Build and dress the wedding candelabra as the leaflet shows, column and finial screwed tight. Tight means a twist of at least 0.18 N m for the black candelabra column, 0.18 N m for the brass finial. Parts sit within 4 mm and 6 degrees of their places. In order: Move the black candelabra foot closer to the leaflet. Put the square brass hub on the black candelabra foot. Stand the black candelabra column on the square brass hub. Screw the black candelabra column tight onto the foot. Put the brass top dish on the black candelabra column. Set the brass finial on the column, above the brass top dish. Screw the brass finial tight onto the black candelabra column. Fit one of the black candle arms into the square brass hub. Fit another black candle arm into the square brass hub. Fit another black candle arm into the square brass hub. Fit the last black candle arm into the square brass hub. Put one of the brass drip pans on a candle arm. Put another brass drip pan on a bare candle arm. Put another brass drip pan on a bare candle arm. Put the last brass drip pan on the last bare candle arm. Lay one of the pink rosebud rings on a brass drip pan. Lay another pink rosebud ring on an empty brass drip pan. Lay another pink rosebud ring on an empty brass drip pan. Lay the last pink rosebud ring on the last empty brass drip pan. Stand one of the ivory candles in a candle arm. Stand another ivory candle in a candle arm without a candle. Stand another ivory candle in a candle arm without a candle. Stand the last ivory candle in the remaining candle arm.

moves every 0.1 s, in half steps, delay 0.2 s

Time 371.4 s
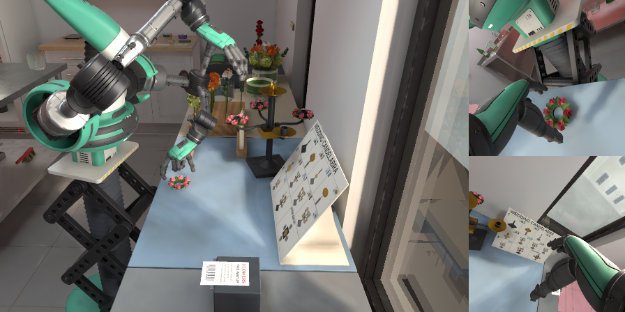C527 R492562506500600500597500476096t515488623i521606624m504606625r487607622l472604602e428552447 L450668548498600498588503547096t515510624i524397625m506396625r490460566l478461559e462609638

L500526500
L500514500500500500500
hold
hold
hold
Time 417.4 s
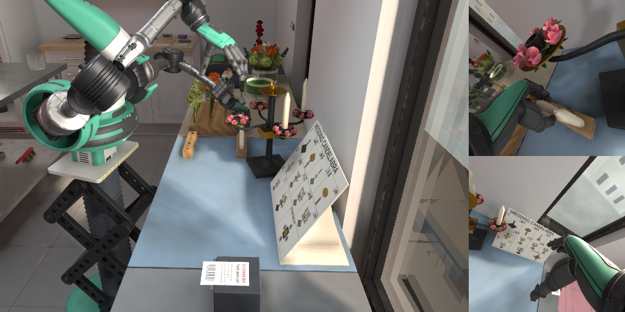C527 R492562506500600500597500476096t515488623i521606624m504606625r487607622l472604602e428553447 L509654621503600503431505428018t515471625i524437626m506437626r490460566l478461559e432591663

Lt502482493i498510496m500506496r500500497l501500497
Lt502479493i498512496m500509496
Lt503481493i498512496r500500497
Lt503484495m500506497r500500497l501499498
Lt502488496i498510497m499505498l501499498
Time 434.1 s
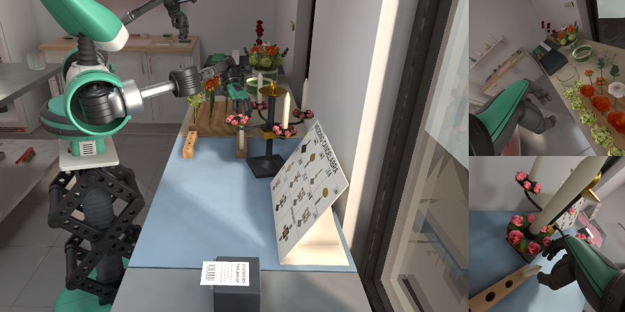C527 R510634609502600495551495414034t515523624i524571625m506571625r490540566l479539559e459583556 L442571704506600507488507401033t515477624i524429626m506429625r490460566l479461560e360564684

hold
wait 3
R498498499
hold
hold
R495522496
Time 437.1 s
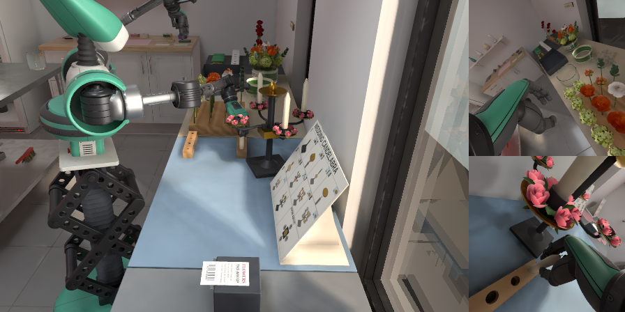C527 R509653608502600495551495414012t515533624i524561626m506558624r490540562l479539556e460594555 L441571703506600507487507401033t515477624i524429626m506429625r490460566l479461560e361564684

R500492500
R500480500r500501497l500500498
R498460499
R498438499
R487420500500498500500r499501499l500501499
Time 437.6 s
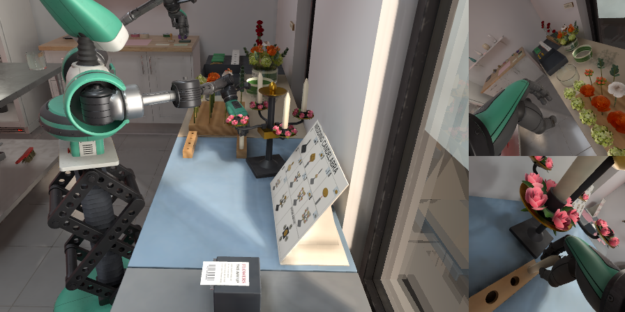C527 R509651608502600495551495414012t515532623i524560625m506557624r491540558l479540553e460593555 L441571703506600507487507401033t515477624i524429626m506429625r490460566l479461560e361564684

R470406498501494498500
R459400493501490498500e515432465
R461398485500490500500t501515496i498490497r500502499l500501499e506412465
R466398474500490500500t502517495i498489496m500495498e500406460
R475398465500490500500t502519494i498488496m500494498e495408455
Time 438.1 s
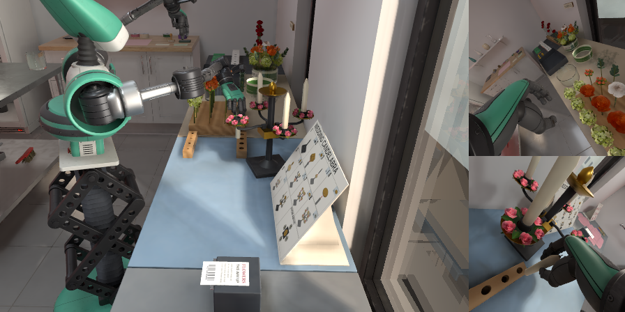C527 R504631607504600496554495416012t515533623i524560625m506557624r490541557l478541552e463581550 L441571703506600506487507401033t515477624i524429626m506429625r490460566l479461560e361564684

R484400456500490500500m500494497e492416447
R491400446500490500500e491422442
R497408438499490502500e485426435
R507412432500490500500e474420431
R514420427500490500500e464420429
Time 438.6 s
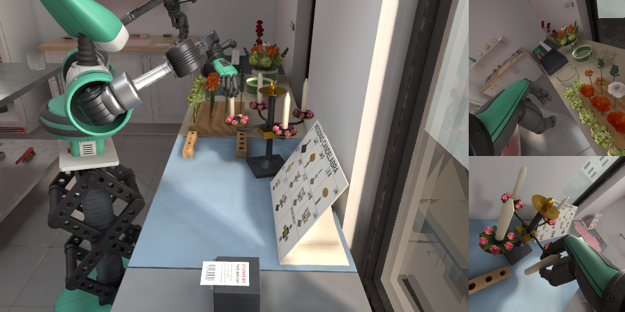C527 R498605598505600497562494422011t515533624i525560626m506558624r490543556l478542551e462558537 L441571703506600506487507401033t515477624i524429626m506429625r490460566l479461560e361564684

R520430418500490500500e458428426
R524448420500490500500e466448428
R524476429498492499500e483476434
R517496451498494499500e496496454
R509502478t503518494i497487495
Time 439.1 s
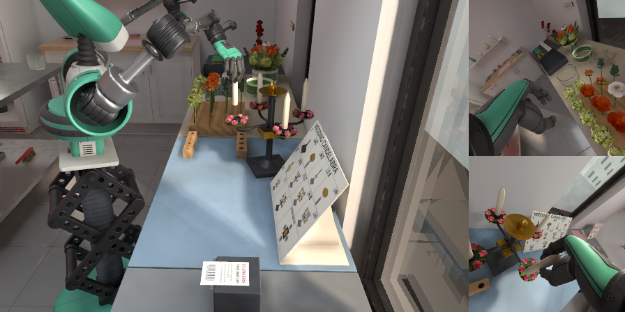C527 R502585577506600498570494428011t515533624i525560626m506558624r490543556l478542551e453539514 L441571703506600506487507401033t515477624i524429626m506429625r490460566l479461560e361564684

R504500497t503511497i497490497m500497499
hold
hold
Rt502512496
hold
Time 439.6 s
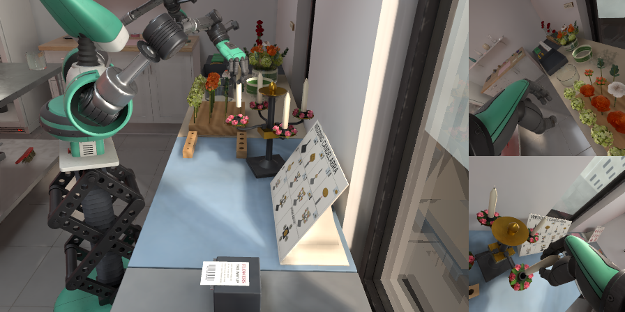C527 R504585573506600497571494430012t515533624i524561626m506558624r490543556l478542551e453540512 L442571703506600506487507401033t515477624i524429626m506429625r490460566l479461560e361565684

hold
hold
R494516499
R490532497501500498500
R493540496
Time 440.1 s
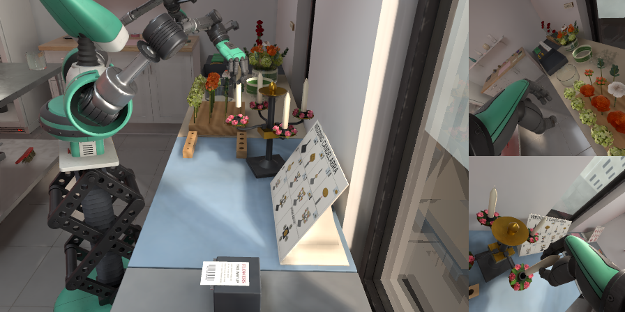C527 R504586573506600497571494430012t515533624i524561626m506558624r490543556l478542551e453540512 L441571703506600507487507401033t515477624i524429626m506429625r490460566l479461560e361565684

R496534498
R498522499
hold
hold
hold
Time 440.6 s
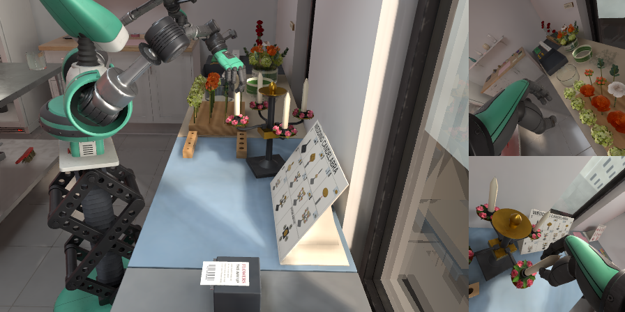C527 R502593572507600498571493430012t515533624i524561626m506558624r490543556l478542551e455541511 L441571703506600507487507401033t515477624i524429626m506429625r490460566l479461560e361565684

hold
R501502503
R500504504
R500504504
R500504500
hold
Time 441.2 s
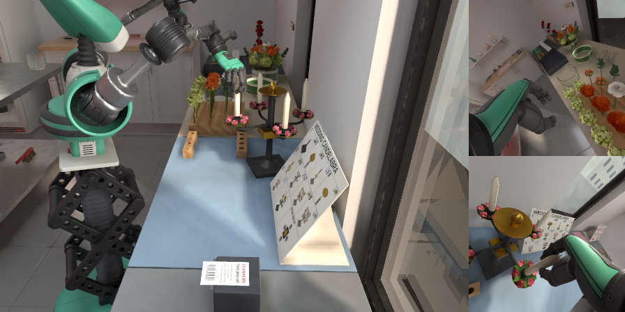C527 R502594573507600498571493430012t515533624i524561626m506558624r490543556l478542551e455542511 L441571703506600507487507401033t515477624i524429626m506429625r490460566l479461560e361565684

R499504497
R499504497
R501504498
R501504498
R501504498
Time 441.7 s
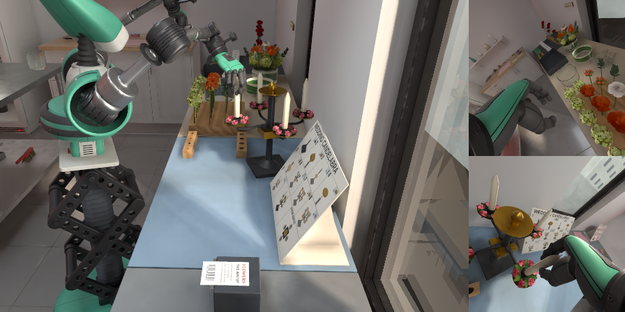C527 R502595573507600498571493430012t515533624i524561626m506558624r490543556l478542551e455542511 L441571703506600507487507401033t515477624i524429626m506429625r490460566l479461560e361565684

R499504497
R499504497
R500504500
hold
hold
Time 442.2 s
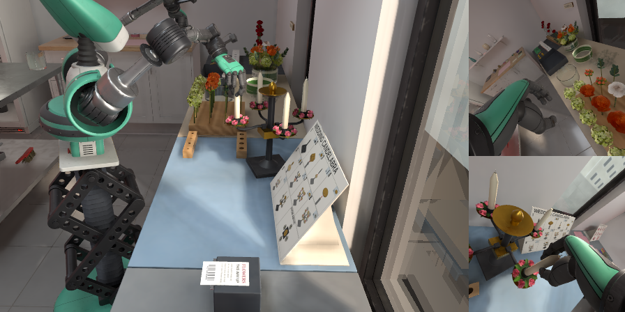C527 R503597572507600498571493430012t515533624i524561626m506558624r490543556l478542551e456542510 L441571703506600507487507401033t515477624i524429626m506429625r490460566l479461560e361565684

Rt501512496i498489496m500498499
hold
hold
R500508500
R500516500
R500522500
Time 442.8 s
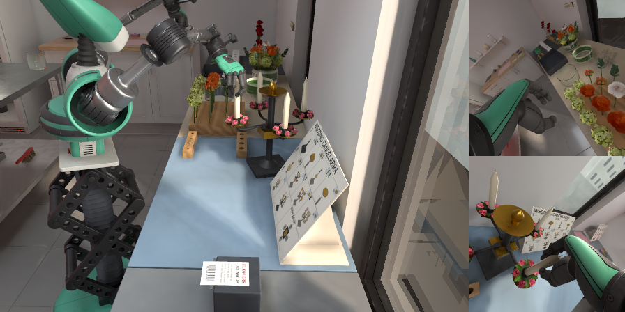C527 R503597572507600498571493430012t515532624i524560626m506558624r490543556l478542551e456543511 L441571703506600507487507401033t515477624i524429626m506429625r490460566l479461560e361565684

R500522500t502513496
R500522500t502515495i498489495m500497499
R502518501t503518494i498488495m500496498
Ri498487495m500495498
R500504500t503518494
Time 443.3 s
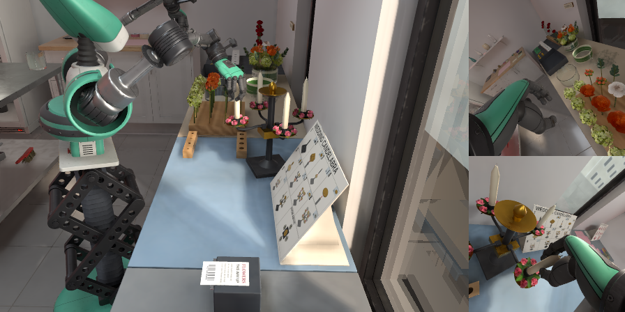C527 R503601572507600498571493430012t514532624i524560625m506558624r490543556l478542551e457544511 L441571703506600507487507401033t515477624i524429626m506429625r490460566l479461560e361565684

Ri497487495
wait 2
R502508501
R502510501
R500510500
hold
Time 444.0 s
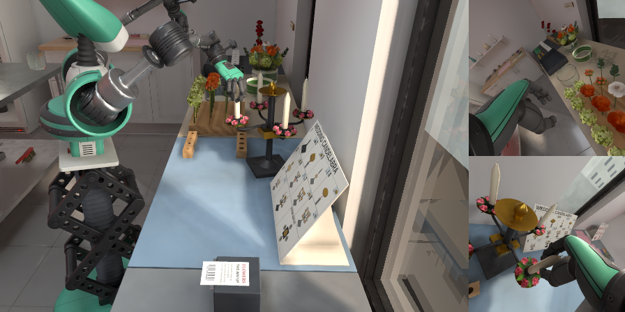C527 R503602573507600498571493430011t514533623i524560625m506558624r490543556l478542551e457544511 L441571703506600507487507401033t515477624i524429626m506429625r490460566l479461560e361565684

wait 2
Rt502509497i499493498m500498499
Rt501500500i500499500m500499500
Rt500499500i500501500m500501500
Rt500499500i500502500m500502500
Rt500499500i500502500m500503500
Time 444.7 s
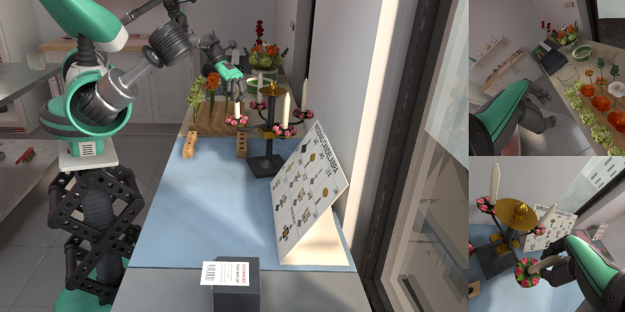C527 R502603573508600498571493430012t514532623i524560625m506558624r490543556l478542551e457544511 L441571703506600507487507401033t515477624i524429626m506429625r490460566l479461560e361565684

Rt500498500i500503500m500503500
R500500500t500491500i500508500m500511501r500498504l500499503
Rt501492500r500499504
Rt501495501r500498507l501498506
Ri499503500l500499503
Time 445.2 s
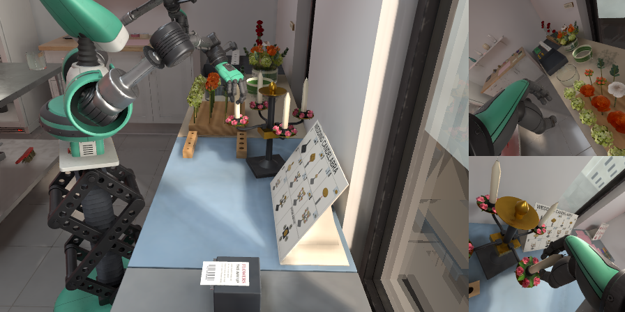C527 R503604573507600498571493430026t514526624i524567625m506566625r490542558l478541552e457545511 L441571703506600507488507401033t515477624i524429626m506429625r490460566l479461560e361565684

Rr500500504l500500503
Rr500500502l500500502
Rr500500502
hold
Rr500500502l500500501
R500490500t500495499i500504500m500505500r500499501
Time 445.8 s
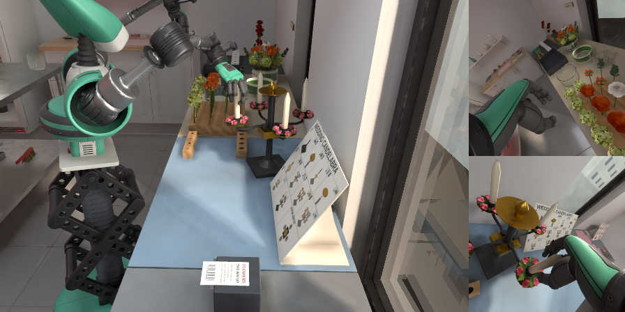C527 R503604573507600498571493430033t515523625i523571625m506571625r490541565l478540558e457545511 L441571703506600507487507401033t515477624i524429626m506429625r490460566l479461560e361565684

R500472500
R500446500t500496500l501499501e485480499
R500420500e478472500
R502412501508508497500
R504430502520520492500
R510454503531532486500
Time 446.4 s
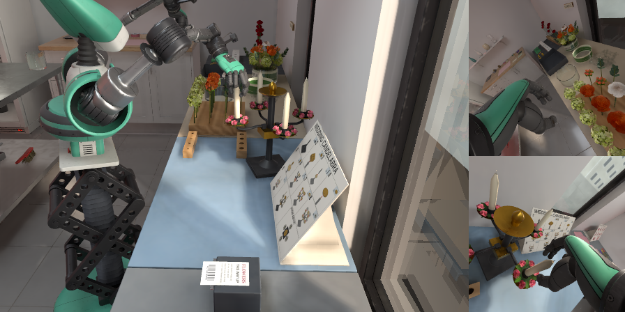C527 R503594573507600498571493430042t515518624i523575625m506576625r490540566l479539559e455541511 L442571703506600507487507401033t515477624i524429626m506429625r490460566l479461560e361564684

R514470503540540486500
R516478503545546486500
R514480503545548486500
R514482503545550486500
R515482501544550488500
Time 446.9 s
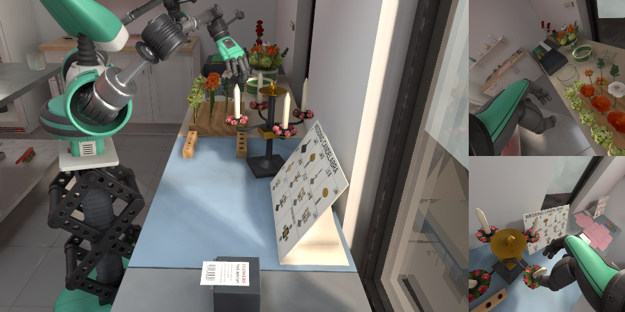C527 R506581574520595522548510413042t515518625i523575625m506576625r490540566l479539559e453540508 L441571703506600507487507401033t515477624i524429626m506429625r490460566l479461560e361564684

R515482501544552492500e496500485
R514482498543552494500
R515484496541552493500
R515486496540554495500
R515486496541554498500
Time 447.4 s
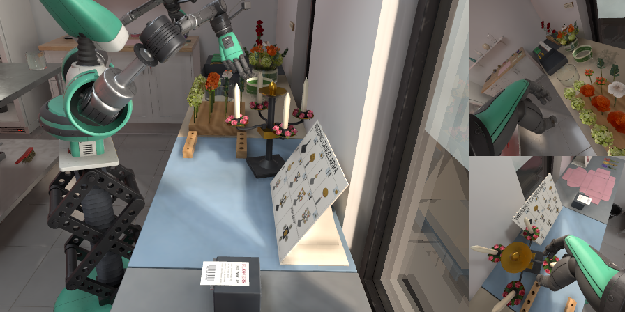C527 R511576575544579543508544410042t515518625i523575625m506576625r490540566l479539559e453540504 L441571703506600506487507401033t515477624i524429626m506429625r490460566l479461560e361564684

R513488495540554500500
R513490495539554501500
R513490495539556501500
R513492495538556503500e497500492
R512494495538556505500e496498494
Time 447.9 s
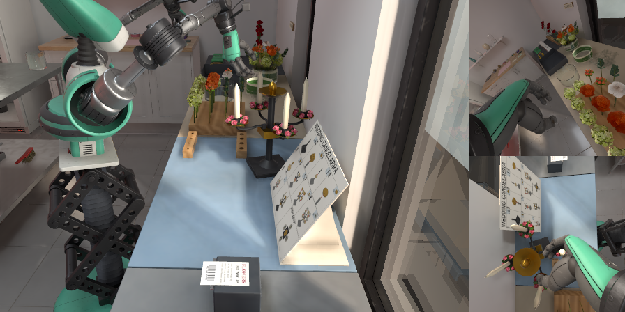C527 R516572574568561541468574441042t515518625i523575625m506576625r490540566l479539559e453542500 L441571703506600507487507401033t515477624i524429626m506429625r490460566l479461560e361564684

R511496496537556507500
R513496495538556510500
R513498497537556511500
R513500497534556512500
R512502499534556512500
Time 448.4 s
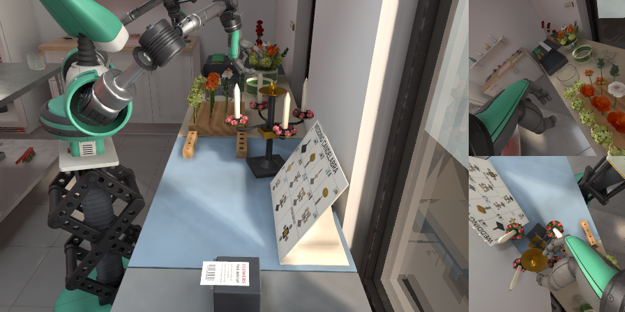C527 R520570573581555522445583492042t515518625i523575625m506576625r490540566l479539559e454542499 L441571703506600507487507401033t515477624i524429626m506429625r490460566l479461560e361565684

R512504499535556515500
R511504501534556517500
R511506501534556517500
R512506503533556519500e500500500
R513506506532554520500
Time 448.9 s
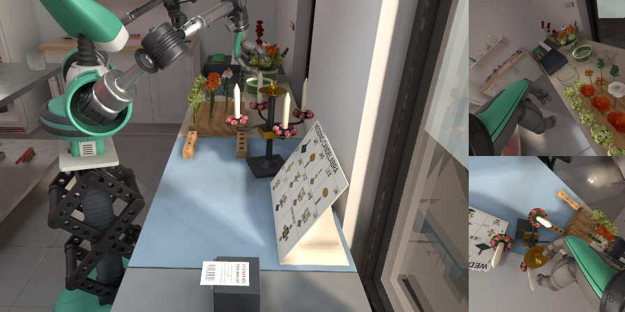C527 R523572572578563499444570545042t515518625i523575625m506576625r490540566l479539559e455544499 L441571703506600507487507401033t515477624i524429626m506429625r490460566l479461560e361565684

R512506508531554519500
R513508509530556521500
R515510510531556524500
R517510511531554524500
R516510512531554524500
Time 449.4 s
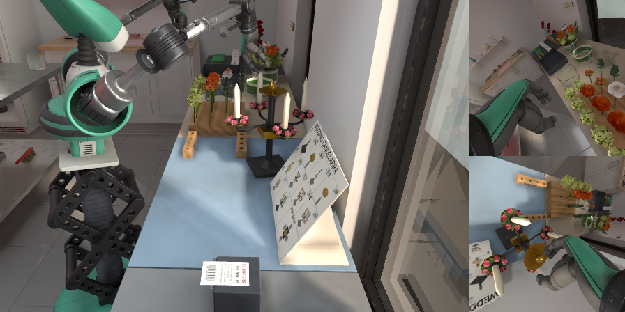C527 R525574573562577485464545582042t515518625i523575625m506576625r490540566l479539559e456544500 L441571703506600507487507401033t515477624i524429626m506429625r490460566l479461560e361564684

R518510513531554524500
R520510514530554526500
R523510516529554527500
R525512517531554528500
R527514518531554528500
